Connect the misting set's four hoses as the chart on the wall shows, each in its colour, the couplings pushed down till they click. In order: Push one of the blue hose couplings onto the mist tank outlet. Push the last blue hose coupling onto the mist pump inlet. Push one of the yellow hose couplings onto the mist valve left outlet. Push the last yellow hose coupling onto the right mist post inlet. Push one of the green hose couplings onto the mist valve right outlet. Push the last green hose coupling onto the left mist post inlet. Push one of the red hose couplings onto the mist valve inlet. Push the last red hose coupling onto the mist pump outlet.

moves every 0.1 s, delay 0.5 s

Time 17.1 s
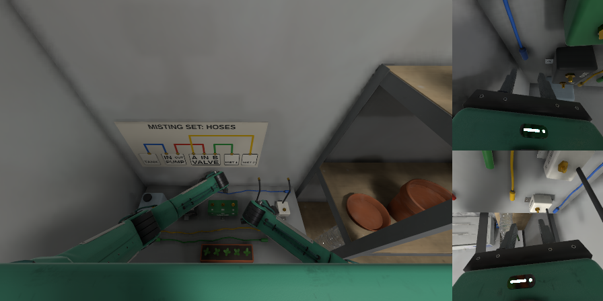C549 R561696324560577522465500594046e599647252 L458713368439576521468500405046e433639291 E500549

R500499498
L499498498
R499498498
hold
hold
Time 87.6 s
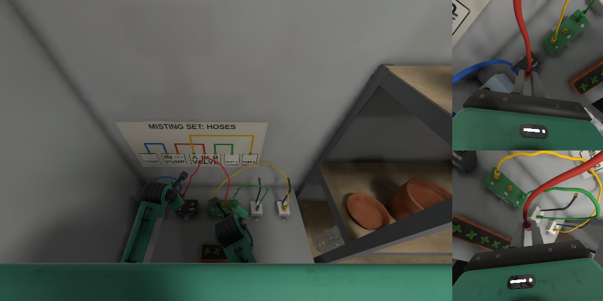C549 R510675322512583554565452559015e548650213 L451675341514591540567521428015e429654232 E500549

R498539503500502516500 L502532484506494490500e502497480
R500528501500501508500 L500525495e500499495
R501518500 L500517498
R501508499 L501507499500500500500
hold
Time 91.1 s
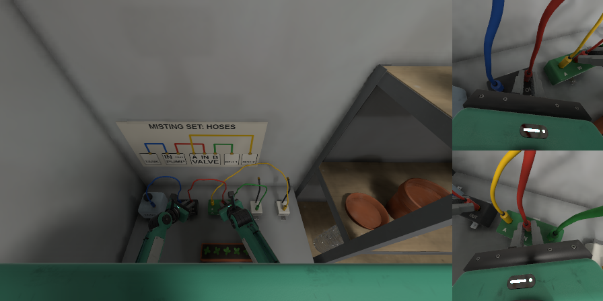C548 R497711348463568563586499551015e557655232 L453710348538561569587501451015e434653221 E500549

L501497499
hold
hold
hold
hold
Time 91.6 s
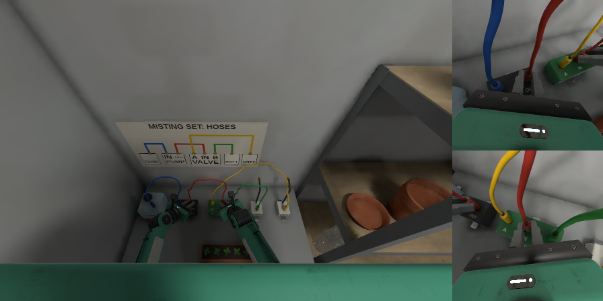C549 R498711346464569562586500551015e557654230 L454709347538562568587500451015e435653218 E500549

hold
hold
R499498499
R499498499500500501519 L501497499500500499531
hold
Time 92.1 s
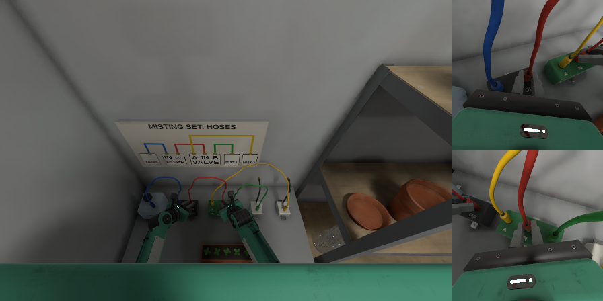C549 R498711346464570562586500551015e557654230 L454709346538563568587500451015e435653218 E500549

R501499500
hold
R506497491500498499500 L495497491e499499492
R515489473499494499500 L486488474500500499500e491494475
R523477457498492500500 L477477458e483488459
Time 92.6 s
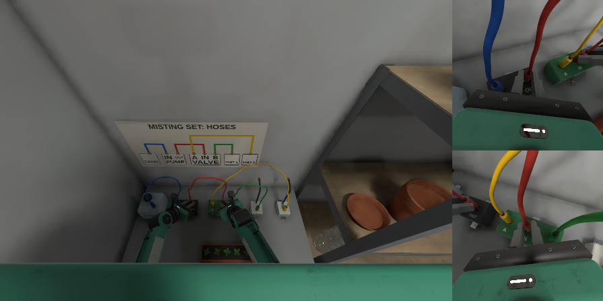C549 R497711346464570562586500551021e557654230 L454709347538563568587500451028e435653218 E500549

R527464452 L474464453e480484453
R524458457500500500500 L477458457e483483457
R520456468501506500500 L480457467e487484465
R513465481502508501500 L487466480500500501500
R507481492 L494482492
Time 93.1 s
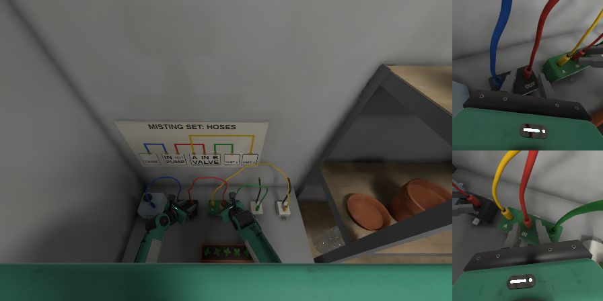C549 R500709341462570560584500554034e563654226 L452707341539563567587499451046e434652213 E500549

R503495499501502500500
L501500501
hold
L500499499
hold
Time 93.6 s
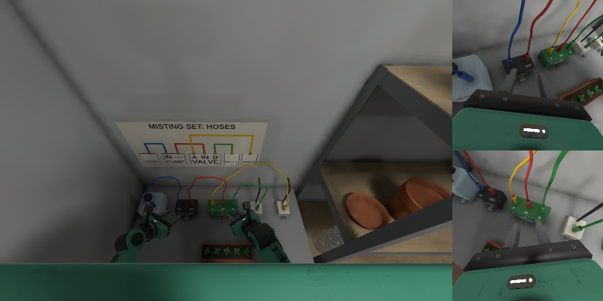C548 R511689324462570561585500552034e572649207 L441687324538563567587499451046e426644195 E500549

R499499498 L500499498
hold
L500499499
hold
hold
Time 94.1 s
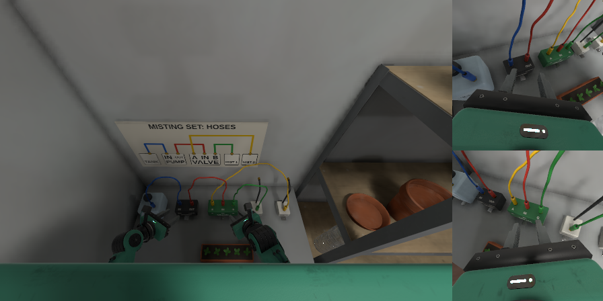C549 R512688323463569562586500551034e572649205 L440686323538563567587499451046e426644193 E500549

hold
hold
hold
hold
hold
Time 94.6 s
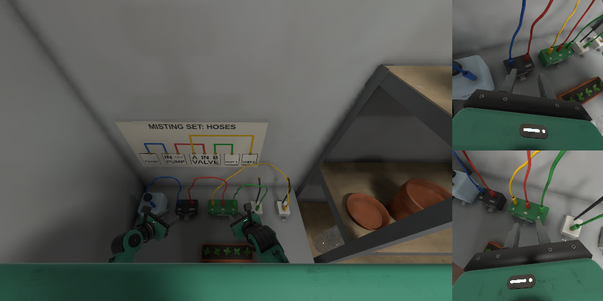C549 R511688323463569562586500551034e571649205 L440686323538563567587500451046e426644193 E500549

hold
hold
hold
hold
hold
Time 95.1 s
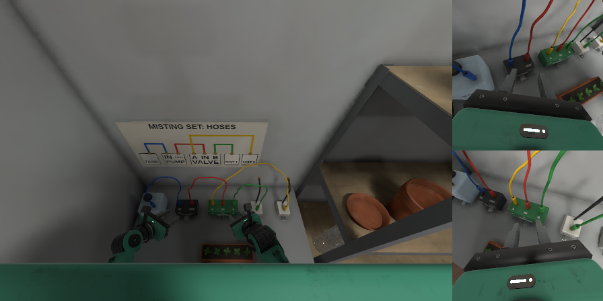C549 R511688323463569562586500551034e571649205 L440686323538563567587500451046e426644193 E500549

hold
hold
hold
hold
hold
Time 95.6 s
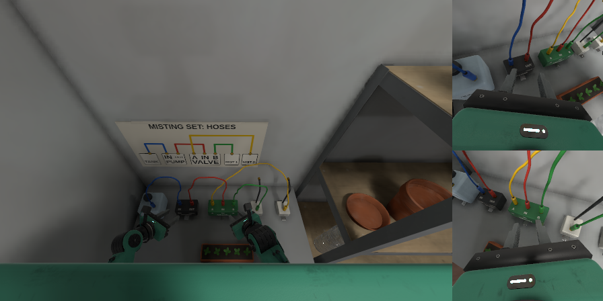C549 R511688323463569562586500551034e571649205 L440686323538563567587500451046e426644193 E500549

hold
hold
hold
hold
hold
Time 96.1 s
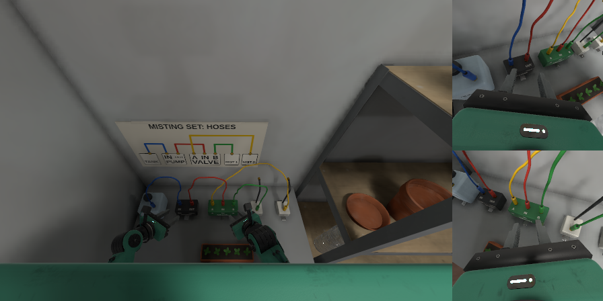C549 R511688323463569562586500551034e571649205 L440686323538563567587500451046e426644193 E500549

done
